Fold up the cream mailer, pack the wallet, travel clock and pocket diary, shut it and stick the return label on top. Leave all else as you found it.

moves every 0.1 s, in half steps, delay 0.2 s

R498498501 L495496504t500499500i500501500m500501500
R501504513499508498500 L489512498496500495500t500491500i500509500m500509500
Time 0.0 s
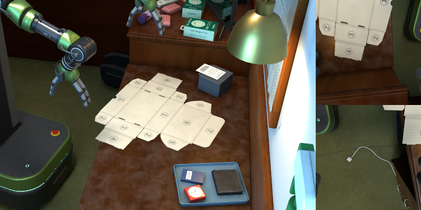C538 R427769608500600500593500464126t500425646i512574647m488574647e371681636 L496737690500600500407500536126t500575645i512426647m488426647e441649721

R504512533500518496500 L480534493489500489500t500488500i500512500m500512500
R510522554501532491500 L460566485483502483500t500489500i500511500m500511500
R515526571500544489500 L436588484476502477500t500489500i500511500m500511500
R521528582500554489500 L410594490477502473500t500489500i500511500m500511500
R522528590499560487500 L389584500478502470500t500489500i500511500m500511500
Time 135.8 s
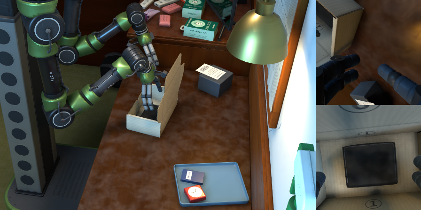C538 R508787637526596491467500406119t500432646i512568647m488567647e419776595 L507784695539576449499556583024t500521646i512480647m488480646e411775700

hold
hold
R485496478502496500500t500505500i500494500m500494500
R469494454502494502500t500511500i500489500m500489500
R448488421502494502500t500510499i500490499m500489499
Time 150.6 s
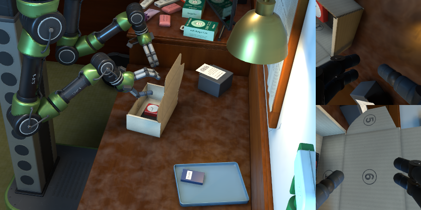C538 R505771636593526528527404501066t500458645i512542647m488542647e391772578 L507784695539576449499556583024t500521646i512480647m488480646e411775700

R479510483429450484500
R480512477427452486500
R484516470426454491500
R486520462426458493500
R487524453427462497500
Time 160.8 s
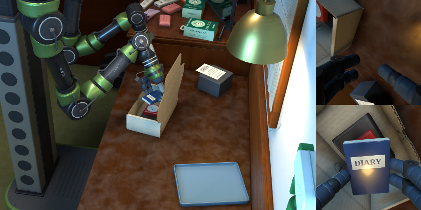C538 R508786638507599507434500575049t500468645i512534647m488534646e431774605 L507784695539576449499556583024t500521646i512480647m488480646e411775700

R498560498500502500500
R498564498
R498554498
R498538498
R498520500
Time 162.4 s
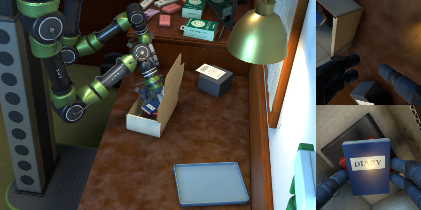C538 R508798638507599507434500575056t500464645i512537647m488537647e427775602 L507784695539576449499556583024t500521646i512480647m488480646e411775700

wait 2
R498492498
R498478498
R498468498
R498466500
R498474500
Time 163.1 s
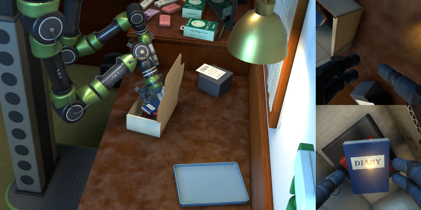C538 R508797638507599507434500576062t500460645i512539647m488539647e427775602 L507784695539576449499556583024t500521646i512480647m488480646e411775700

R498484500
hold
hold
hold
hold
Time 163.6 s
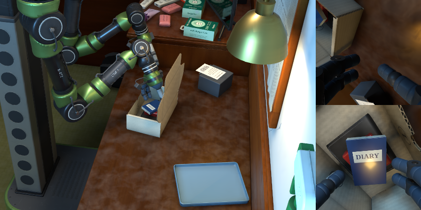C538 R508793638507599507434500576062t500460645i512539647m488539647e428775603 L507784695539576449499556583024t500521646i512480647m488480646e411775700

R500496500 L498496500
R500490500e500492500 L498490500e500492500
R498480498e500480500 L498480500e500480500
R498468498e498468498 L498468498e498468500
R498456498e498456498 L498456498e498456500
R498446500e500448500 L498446498e502448500
R498434500e502442502 L498434500e506444501
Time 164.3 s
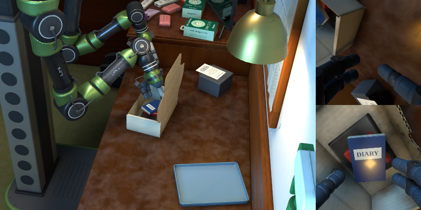C538 R508790638507599507434500575062t500460645i512539647m488539647e429773603 L507782695539576449499556583024t500521646i512480647m488480646e411772700

R498430500e505440503 L498430500e508444501
R498430498e504442501 L498430500e508444501
R498440498e500442500 L498438498e502444500
R498442498e500442500 L498442498e500442500
R498444500e500442500 L498442498e500442500
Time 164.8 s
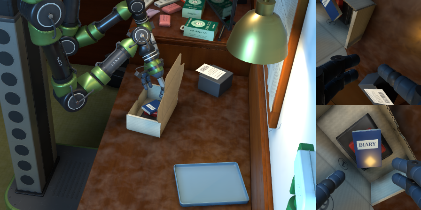C538 R508778638508599507434500575062t500460645i512539647m488539647e429762603 L507770695539576449499556583024t500521646i512480647m488480646e412762700

R498440500e500442500 L498440500e502442500
R498442500e500442500 L498442500e500442500
R498440498e500442500 L498440500e500442500
R498444498e500442498 L498444498e498442500
R498442498e500442500 L498442498e500442500
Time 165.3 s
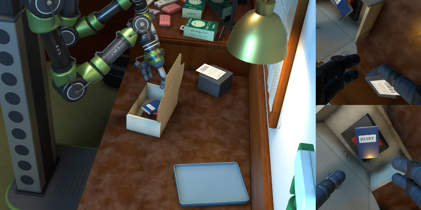C538 R508768638507599507434500575062t500460645i512539647m488539647e429750603 L507759695539576449499556583024t500521646i512480647m488480646e412751700

R498444498e500442500 L498444498e500442500
R498442500e500442500 L498440498e502442500
R498440500e500442500 L498440500e502442500
R498440500e500442500 L498440500e502442500
R498440498e500442500 L498440500e502442500
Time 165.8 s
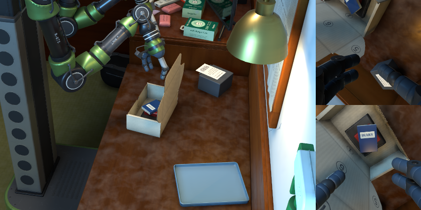C538 R508756638507599507434500576062t500460645i512539647m488539647e429739603 L507747695539576449499556583024t500521646i512480647m488480646e412739700

R498442498e500442500 L498442498e500442500
R498442498e500442500 L498442498e500442500
R498442498e500442500 L498442498e500442500
R498442500e500442500 L498440498e500442500
R498440500e500442500 L498440498e502442500
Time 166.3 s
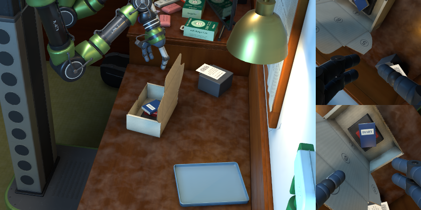C538 R508745638507599507434500575062t500460645i512539647m488539647e429728603 L507737695539576449499556583024t500521646i512480647m488480646e412728700

R498442500e500442500 L498442500e500442500
R498446498e498442498 L498448500e498442500
R498456498e495444497 L498456500e492442499
R498468498e495458497 L498468498e492454499
L498480498e496472499
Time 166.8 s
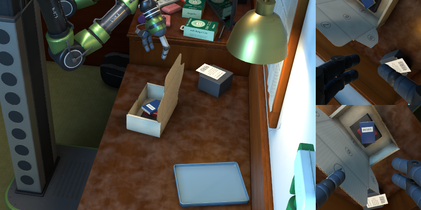C538 R508733638507599507434500575062t500460645i512539647m488539647e429716603 L507725695539576449499556583024t500521646i512480647m488480646e412717700

hold
hold
hold
hold
R498496500 B499507492
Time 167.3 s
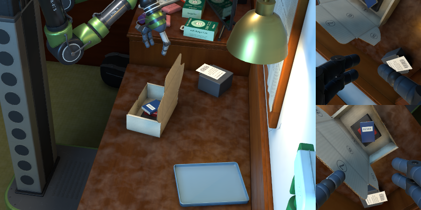C538 R508729638507600507434500576062t500460645i512539647m488539647e428711603 L507721695539576449499556583024t500521646i512480647m488480646e411711700

B496520475
B494535457
B493543447
B493543447
Rt500500501 B494535456
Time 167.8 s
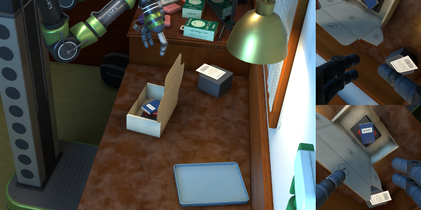C538 R507729637508599507440499580062t500460645i512539647m488539647e425711609 L510720693536577447505555583024t500521646i512480647m488480646e414711707

B496521474
hold
hold
hold
hold
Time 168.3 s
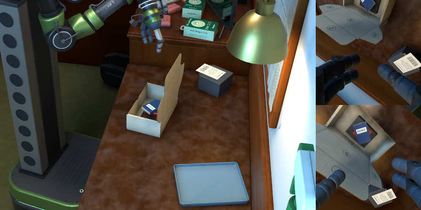C538 R504729641509600505450500587062t500460646i512539647m488539647e419711622 L515721697528576442515556581024t500521646i512480647m488480646e421711720

hold
hold
hold
hold
hold
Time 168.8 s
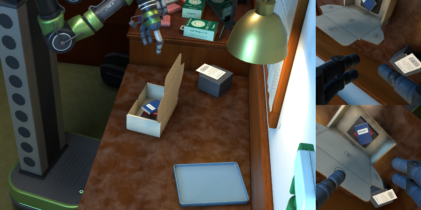C538 R504729641509599505450500587062t500460646i512539647m488539647e420711621 L514721697529576442515556581024t500521646i512480647m488480646e421711719

hold
hold
hold
hold
R504500488504502499500t500492500i500508500m500508500 L513520493494500508500t500508500i500492500m500492500
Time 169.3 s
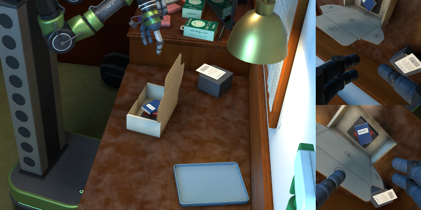C538 R504729640509599505450500587062t500460646i512539647m488539647e420711621 L514721696529576442515556581024t500521646i512480647m488480646e421711720

R511500471509506495500t500483500i500517500m500517500 L530544483491500516500t500516500i500483500m500484500
R519502445514510491500t500478500i500522500m500522500 L556574472484500527500t500519500i500480500m500481500
R524506424517514488500 L575594465480502534500m500486500
R523516409517518481500t500491499 L586602461478502540500
R520526406513520476500 L590604460477502544500
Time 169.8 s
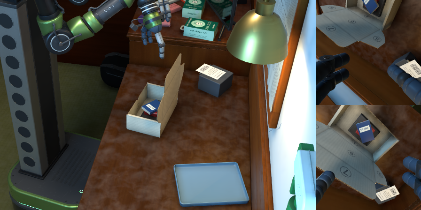C538 R506729637511599509452498588092t500445646i512554647m488554647e419711620 L518726694523576439511560579051t500535646i512467647m488467647e426712719

R511538409507520472500 L593602457478500546500
R505550418502520470500 L597598455479500550500
R500562428500520470500 L603586455480498552500
R501572436500520470500 L606570457481498555500
R500580445505518473500 L590542466486498550500
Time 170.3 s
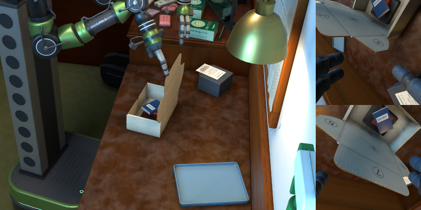C538 R511736618529595514464497593109t500436645i512562647m488562647e410713615 L538748685498568426490573567065t500542646i512459647m488460647e452712718

R500584451508518474500 L567518474489498542500
R499578462509516478500 L531510468494498530500
R501568472510514481500 L502512453497498520500
R503562484 L477520436
R509562495506506494500 L465526425
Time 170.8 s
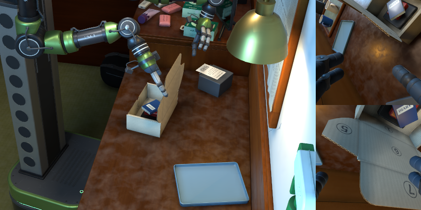C538 R512750609545589513474499597109t500436645i512562647m488562647e397712614 L553755679481558420468573560065t500542646i512459647m488460647e482703717

R513560502 L463528426
R515556505 L467526435
R513548508 L478516455
R511540507 L485508476
R506526506
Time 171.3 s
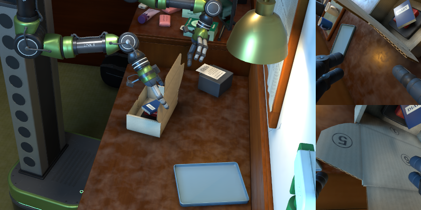C538 R514762607550586515479496598109t500436645i512562647m488562647e396712614 L548760666479556420464572560065t500542646i512459647m488460647e481703712

R503514503
hold
hold
hold
hold
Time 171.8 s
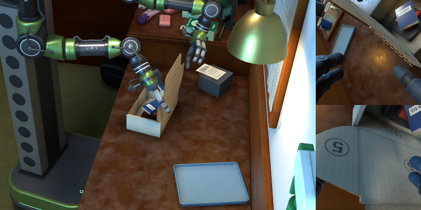C538 R516768608550586515479496598109t500436645i512562647m488562647e398713614 L546761663479556420464572560065t500542646i512459647m488460647e480704711

hold
hold
L497498499
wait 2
R497498503499510498500 L490498501500498500500
R496498508499520498500 L485496505499496498500
R495498510499528498500 L479496507499494498500
R493496511499532498500 L477496508499494498500
R491498510501530497500 L474498509499492498500
R488498508501530497500 L474500511500490500500
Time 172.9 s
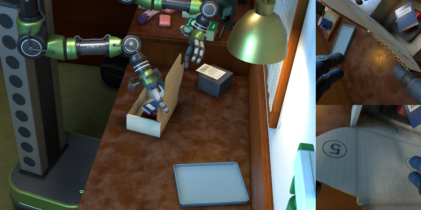C538 R515768609551585510486496599109t500436645i512562647m488562647e398713614 L545761663480556420464572559065t500542646i512459647m488460647e477705712

R484500508502534499500 L466502512500488500500
R480498509500538500500 L459504510499486503500
R479498512500540500500 L456506507499486504500
R479498514500538500500 L458506502500484506500t500501499
R484500516502536499500 L463508496500484506500
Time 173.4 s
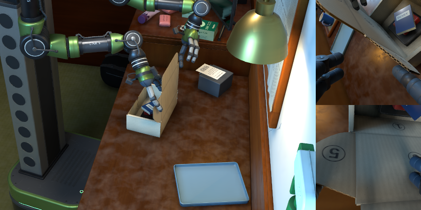C538 R513767611553585498511496599110t500436645i512562647m488563647e400713613 L538761665487556418459572556065t500541646i512459647m488459647e469708714

R488500519502534499500 L465510491501484508500
R491500522502534499500 L468512488501482510500t500503500
R492500526502532499500m500502500 L471512485500480513500
R495500529502530499500t500501501 L476514481500478517500
R499500532502526499500m500504499 L481514481500478519500t500503501
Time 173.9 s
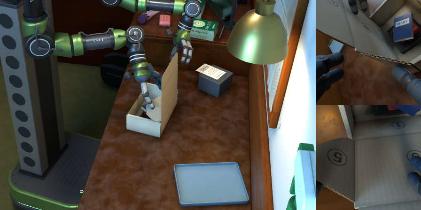C538 R510767614552585486533495594109t500435645i512562647m488561647e403713614 L532763664493556418450569552064t500541645i512459647m488459647e461710715

R501500534502520499500m500504499 L484514480500482517500
R503500533502516499500m500505499 L486514479501486515500
R504500530502512499500 L488510479500492511500
R506500528502510499500t500502500m500505499 L491508480499496509500
R505500520m500505499 L493506486500498506500
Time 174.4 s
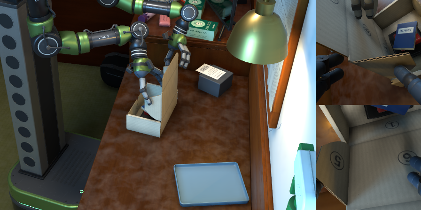C538 R509767619549584479546495589110t500435646i512562647m488561647e409713616 L529766660497556417436563545067t500544646i512459647m488459647e458711715

hold
Rt500502500 L496500495t500499500
hold
hold
Lt500499500
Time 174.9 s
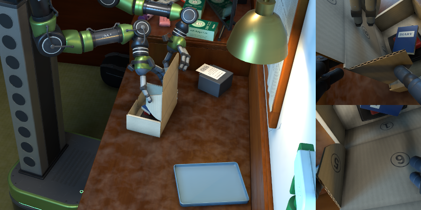C538 R510768622549584478549494587110t500436645i512562647m488564646e412712617 L528767658496556417434560544067t500544646i512459647m488459647e458711714

R496500501t500502501m500501500 L496498499499502498500t500498500
R489502504502498493500 L487500500496512489500
R479506507504494486500 L475502502493522479500
R470510511503492478500m500499500 L469504502493524473500
R466514512501492472500m500498500 L465508502496522472500t500498500
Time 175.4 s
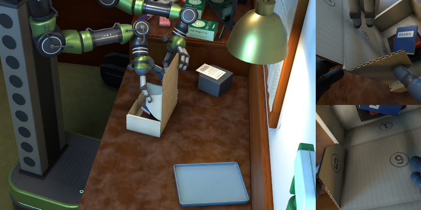C538 R510768622549584478549494587111t500436646i512562647m488565646e411712617 L528767658496556417435562545067t500543646i512459647m488459647e458711714

R464516513499490473500 L465512502500518470500
R462520513499490473500 L465516502502518470500
R462524513500488475500m500499500 L465518502501516468500
R462526511500488475500 L465522502501514466500
R463530511500486475500 L463524504498510465500
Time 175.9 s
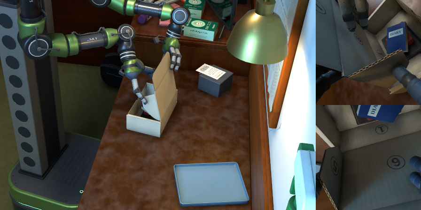C538 R504771625565574482541486590110t500436646i512562647m488563646e400713612 L521769659494556417458574552066t500541646i512458647m488459647e450712716

R463532511498488475500t500501500 L464526506495508461500i500502500
R467534509496490476500 L467526507493506462500t500501500
R471536508494492477500 L468528507491506463500
R475534507494492477500 L472528505492504465500i500503500
R479534505495494479500 L476526504493504468500i500503499
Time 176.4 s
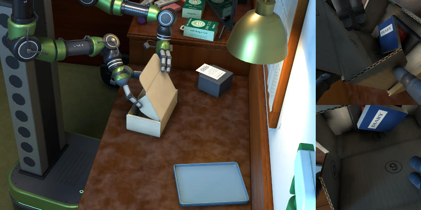C538 R497776627577562486531482593110t500436645i512562647m488563646e392712606 L515774660502554416480583553066t500541646i512457647m488459647e437713719

R483530506493494481500 L478524504494502472500i500504499
R486526503495494485500 L482520504496502476500t500501500
R488516489494494489500 L491514510498502482500
R488506479494494496500 L498508513499502485500i500503500
R492500477t500502501 L500502513501502491500
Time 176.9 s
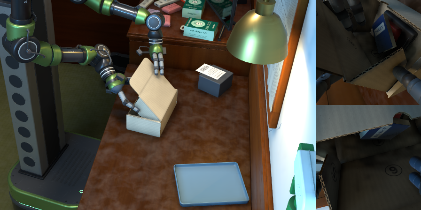C538 R494782628585551487525482595110t500435645i512562647m488563646e391711604 L511778661510550414498587550066t500542645i512459646m488459647e427712722

L501500508
Rt500499500
Li500505500
hold
hold
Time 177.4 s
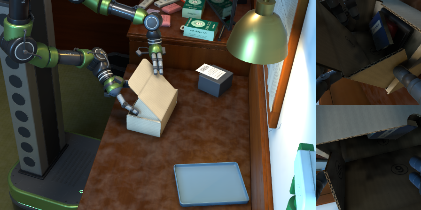C538 R493783625586549488523484596109t500436646i512562647m488563646e389711603 L511779662511550414503586550067t500543645i512458646m488459647e424711722

R481502500t500508500i500492500m500491500 L498498505500498513500t500504500i500501501m500495500
R465504504t500511500i500489500m500487500 L494498508500494525500
R450506509502502499500t500511500i500489500m500487500 L493496511500492536500t500503500i500501500
R446504517504504501500t500511500i500489500m500487500 L489498510499492540500i500501500
R442502527509508501500t500511500i500488500m500487500 L489500510499492540500i500501500
R438494535513514502500t500499500i500488500m500488500 L491500510499492540500i500500499
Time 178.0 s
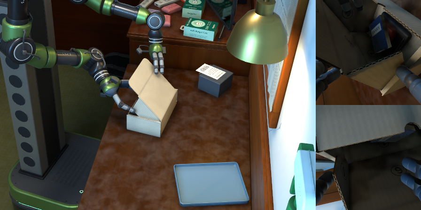C538 R489783625586549488523484596090t500446646i512553647m488552646e388710600 L511779663508551414493586550073t500546645i512457647m488455647e427712721

R434484542520520503500i500488500m500488500 L493504509500490542500
R434476547527524503500i500490500m500495500 L493504509500492542500
R441470548532530506500i500495500m500495500 L494506508500490542500i500501500
R453464546535534504500t500501500i500500499m500499500 L496506508502492542500
R465454544541540507500t500506500i500498500m500496500 L496508506502492542500
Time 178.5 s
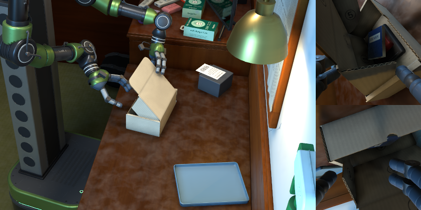C538 R476781633584552484534473590070t500448646i512535647m488535646e389710595 L509779665498551414463580548074t500546645i512454646m488455647e434712719

R473446543545544508500t500502500m500498500 L492508501501492540500
R478436546551550507500t500509499 L488506491500494530500
R482428546556554508500t500511500 L485504482i500503500
R489420548558554507500t500511500i500499500 L491504480
R501414546560554507500t500501500i500498500m500499500 L495506480i500505501
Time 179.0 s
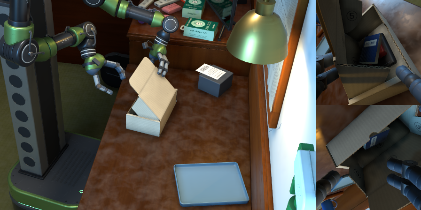C538 R469772641576561478558452565061t500454645i512533647m488532647e391710595 L508781665490550414442567546075t500546645i512453646m488455647e442713718

R532408544561554504500t500506499i500493499m500494499 L504510486
R565402539563554503500t500504500i500500499m500500501 L507514491
R585402530561552500500t500505500i500502500m500501500 L507516495i500505500
R594408520559550498500t500503500 L504518499i500506500
R601416505552544497500 L502514499
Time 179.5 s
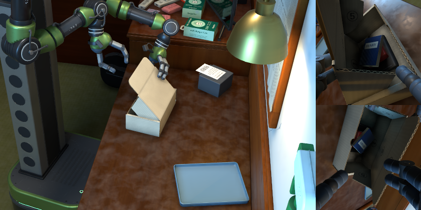C538 R474755650565574480576437516048t500464645i512530646m488530647e392711600 L508783662489549414441567545075t500546645i512453647m488455647e445713717

R607426492544540497500m500501500 Lm500501500
R603452485532530499500 Li500507500
R591486487522520503500 Lt500504500
R577530490510512509500 Lt500505500
R563560493503506514500 Li500507500
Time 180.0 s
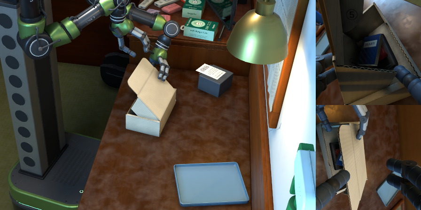C538 R491741651560578486575438477048t500466645i512532647m488532647e401713612 L508784662489550414440566546072t500543645i512453647m488454647e446712717

R540556494500504513500 Lt500506500
R522536496 Lt500507500i500507500m500502500
Li500508500
Lt500508500
Lt500508500
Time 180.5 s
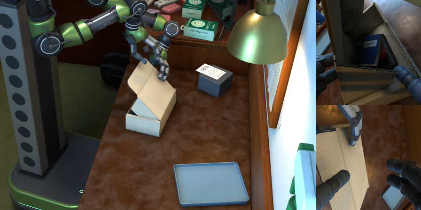C538 R503749649554583486578445470049t500466645i512532647m488532647e410712617 L508784662489550414440565546072t500543645i512454647m488455647e446712717

Lt500509500
Lm500501500
Lt500509500m500499500
Lt500509500
R501500502 Lt500510500
hold
Lt500510500
Lt500510500
hold
Li500505499
Lt500510499
R495504504497498503500 Lt500511499
R485512512494498506500 Li500504500
R472522518491498503500
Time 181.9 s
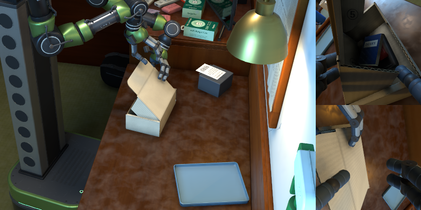C538 R503750650554583486578445470049t500466645i512532647m488532647e411712617 L508783662489550414440565546073t500545646i512456646m488455647e447712717

R460532520488500496500
R454544520488500483500
R453552517486500473500 Li500503500
R458560515487500464500 Lt500512499i500500501
R465566510486500460500 Li500497500
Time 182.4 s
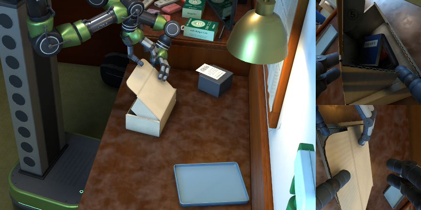C538 R498754652554582481577442473048t500467645i512532647m488532647e408713616 L508784662489550414440565546072t500545646i512458646m488455647e447712717

R479568505488500460500 Li500497500
R494568500486500460500t500495501 Li500497500
R509562495487498462500t500494502
R522554490487498464500t500493502 Lt500513499
R533544486488498466500
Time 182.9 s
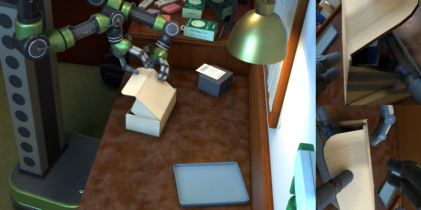C538 R493765654573564474560423479044t500471644i512532647m488532647e398712609 L508784662489550414440565546073t500545646i512456647m488455647e447712717

R541532484489500470500t500494501
R543522485491500474500
R543514485492500477500t500495501
R528504490 Lt500514499
R504494499499500496500t500498500
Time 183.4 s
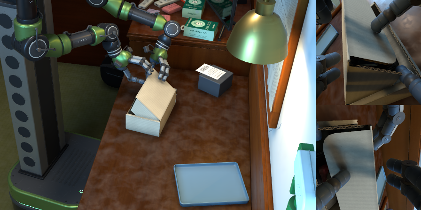C538 R498772652584546471544411485048t500467646i512532647m488532647e398712609 L508784662489550414440565546073t500545646i512455647m488455647e447712717

R481484507502500506500t500499500
R470478511504500511500t500501500 Lt500514498i500501500
R470470511506500517500t500502500 L497504503
R474464509508500523500t500504500 L497498503
R482466509508500523500 L494490506i500503500
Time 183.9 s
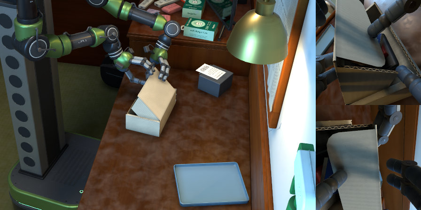C538 R499772652586542471540409486053t500462646i512532647m488532647e398712608 L508783662489550414440565546075t500546646i512453647m488455647e447712717

R489476506t500504499 L488482508
L484478514t500498500m500502500
L481478519t500486501i500505500m500506500
R498496501t500501500 L489482529t500477500i500510500m500511500
L502488537t500480498i500512499m500512499
